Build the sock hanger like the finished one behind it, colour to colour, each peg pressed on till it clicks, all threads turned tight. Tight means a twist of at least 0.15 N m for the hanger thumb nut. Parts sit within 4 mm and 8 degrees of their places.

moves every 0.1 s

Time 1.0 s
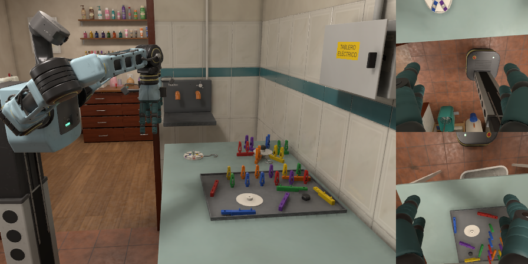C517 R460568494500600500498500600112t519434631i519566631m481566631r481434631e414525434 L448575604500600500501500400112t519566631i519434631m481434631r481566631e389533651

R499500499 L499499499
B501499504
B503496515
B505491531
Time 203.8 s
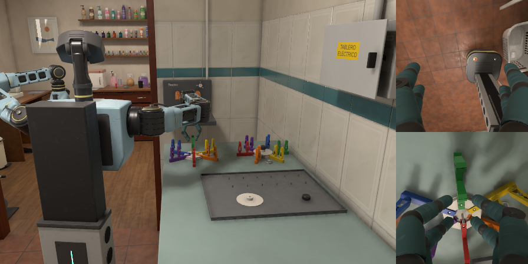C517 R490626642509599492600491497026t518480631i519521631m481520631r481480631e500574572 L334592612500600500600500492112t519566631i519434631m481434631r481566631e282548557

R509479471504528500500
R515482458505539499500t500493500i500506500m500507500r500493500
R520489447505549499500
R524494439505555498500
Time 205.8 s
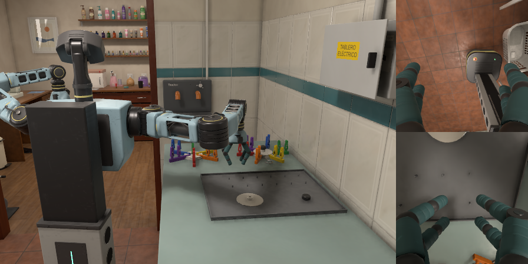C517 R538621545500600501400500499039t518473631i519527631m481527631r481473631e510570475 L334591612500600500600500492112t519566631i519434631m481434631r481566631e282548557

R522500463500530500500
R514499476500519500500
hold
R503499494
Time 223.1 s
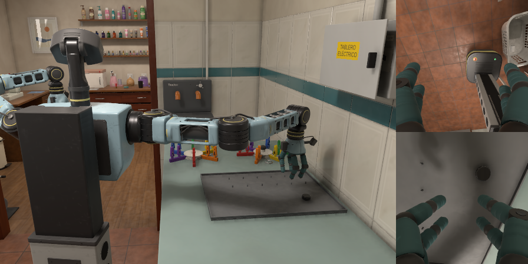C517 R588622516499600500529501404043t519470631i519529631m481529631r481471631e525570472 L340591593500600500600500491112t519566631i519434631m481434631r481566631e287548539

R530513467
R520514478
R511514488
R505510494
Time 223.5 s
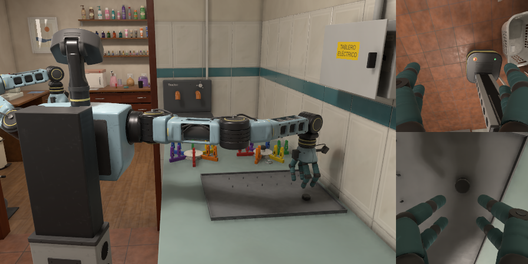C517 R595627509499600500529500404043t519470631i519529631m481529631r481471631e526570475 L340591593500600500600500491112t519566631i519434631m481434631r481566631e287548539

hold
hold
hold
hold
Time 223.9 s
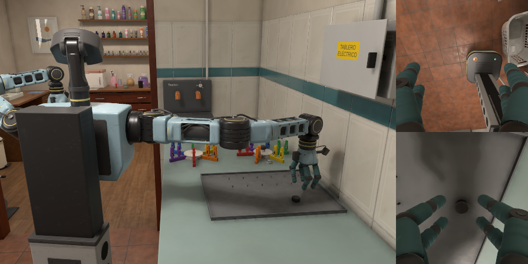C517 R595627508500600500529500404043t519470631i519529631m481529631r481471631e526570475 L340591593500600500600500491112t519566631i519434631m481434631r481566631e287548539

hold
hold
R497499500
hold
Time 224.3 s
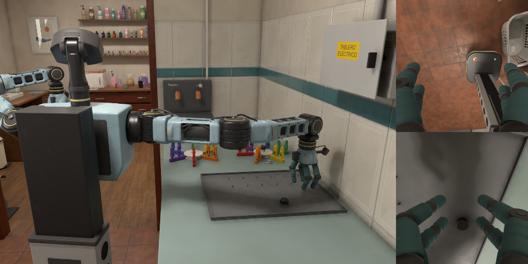C517 R595628509500600500529500404043t519470631i519529631m481529631r481471631e526570475 L340591593500600500600500491112t519566631i519434631m481434631r481566631e287548539

hold
hold
hold
R499496499
R498492499
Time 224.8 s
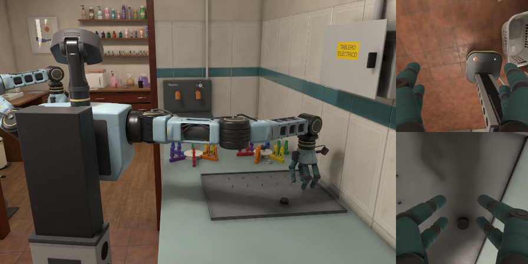C517 R594627509500600500529500404043t519470631i519529631m481529631r481471631e526570475 L340591593500600500600500491112t519566631i519434631m481434631r481566631e287548539

R492489497
R485488494e494501482
R473492489
R462497486500499500500
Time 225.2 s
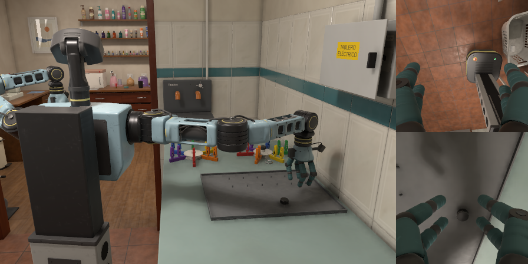C517 R589624507500600500529500404043t519470631i519529631m481529631r481471631e524570470 L340591593500600500600500491112t519566631i519434631m481434631r481566631e287548539

R455504484
R453509484
R460510486e478503466
R470508489501500501500
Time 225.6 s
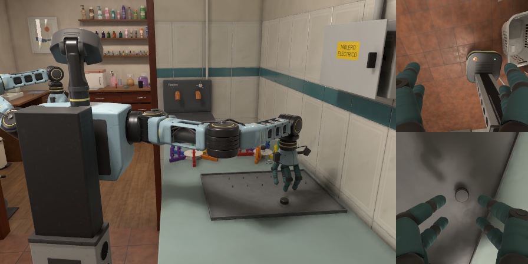C517 R575627503501600499529499404043t519470631i519529631m481529631r481471631e516570456 L340591593500600500600500491112t519566631i519434631m481434631r481566631e287548539

R482505493
hold
hold
hold
hold
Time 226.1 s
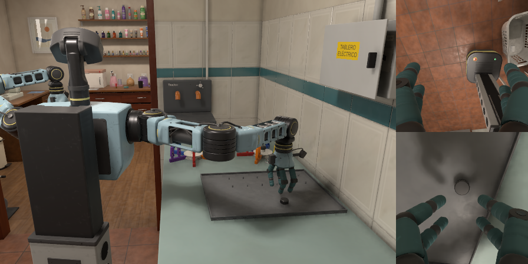C517 R572628502500600500529500404043t519470631i519529631m481529631r481471631e513570453 L340591593500600500600500491112t519566631i519434631m481434631r481566631e287548539

R499504500500502500500e500506500 Le501504500
R499510500500505500500e501507501
R499520501500509500500e501508501
R499528501500512500500e503506502
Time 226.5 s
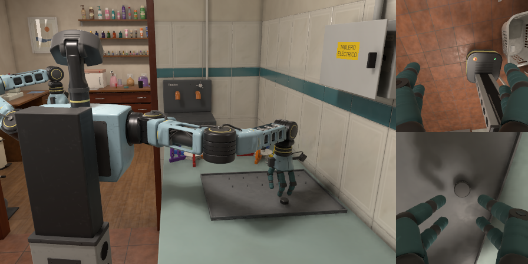C517 R572632502500600500523500403043t519470631i519529631m481529631r481471631e513572453 L340591593500600500600500491112t519566631i519434631m481434631r481566631e287549539

R499531501500511500500e502507503 Le500500500
R499529500500508500500
R499522500
R499516500
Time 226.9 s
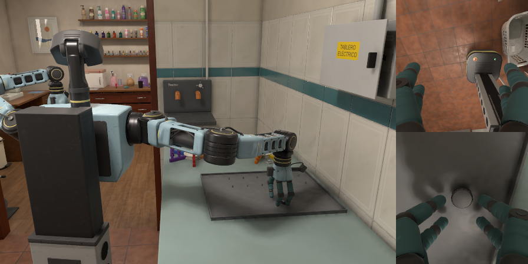C517 R572641502500600500515500401043t519470631i519529631m481529631r481471631e514574454 L340591593500600500600500491112t519566631i519434631m481434631r481566631e287549539

hold
hold
hold
Rt500505500i500494500m500494500r500506500
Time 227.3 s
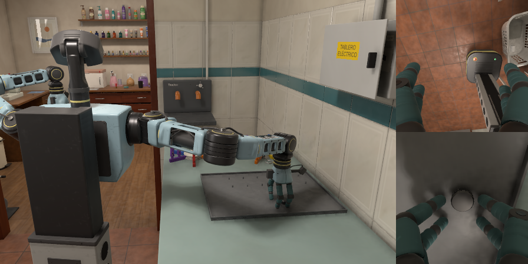C517 R572643503500600500515500401043t519471631i519529631m481529631r481471631e514574454 L340591593500600500600500491112t519566631i519434631m481434631r481566631e287549539

Rt500512500i500488500m500488500r500512500
Ri500488500m500488500r500512500
Rt500502499i500495499m500495499r500505499
Rt500509496i500484494m500485494r500515494
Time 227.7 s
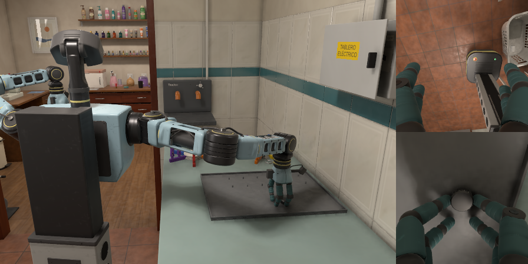C517 R572643503500600500515500401027t519478631i519521631m481518630r481482631e514574454 L340591593500600500600500491112t519566631i519434631m481434631r481566631e287549539

Rt500519492i500471486m500474487r500526487
Rt500524489i500465481m500469482r500531482
Rt500523490m500479487r500521487
Rt500524489i500464480m500480488r500520488
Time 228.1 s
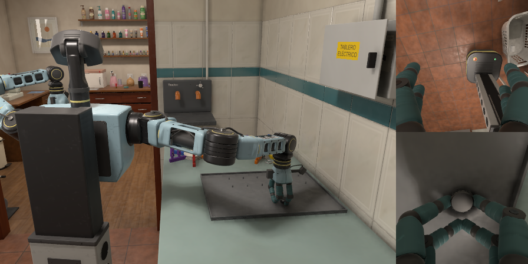C517 R572643503500600500515500401022t519481629i519519630m481505625r481495626e514574454 L340591593500600500600500491112t519566631i519434631m481434631r481566631e287549539

Rt500523490
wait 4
R499496499
R499491499
R499481498500494500500
R499470497500487500500
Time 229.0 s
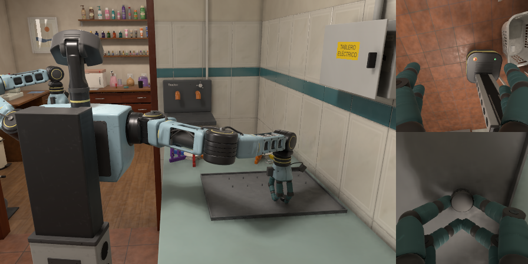C517 R572639502500600500518500402022t519481629i519519630m481505626r481495626e514574454 L340591593500600500600500491112t519566631i519434631m481434631r481566631e287549539

R498459499500476500500e498495497
R495453502500467500500
R489455511500459500500
R482461522500454500500
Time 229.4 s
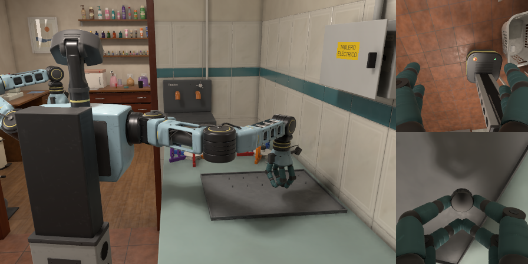C517 R570625504500600500552500415022t519481629i519519630m481505626r481495626e513571453 L340591593500600500600500491112t519566631i519434631m481434631r481566631e287548539

R474473535500455500500e506496508
R467484546500457500500e509500512
R462492554500460501500e513503518
R459496559500462501500
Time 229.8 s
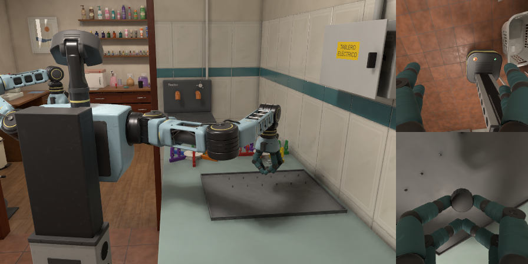C517 R561619520501600500586499449022t519481629i519519630m481505626r481495626e516571456 L340591593500600500600500491112t519566631i519434631m481434631r481566631e287549539

R458499561500463501500
R458500562500463500500
R458500562500463500500
R458499563501463500500
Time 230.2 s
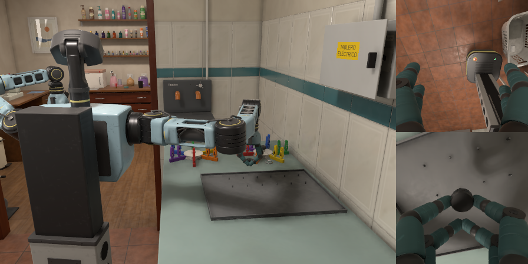C517 R548619541501600499599499489022t519481629i519519630m481505626r481495626e522570467 L340591593500600500600500491112t519566631i519434631m481434631r481566631e287549539

R458499563501464501500
R458499564501464501500
R458499564501464501500
R458499565501463500500
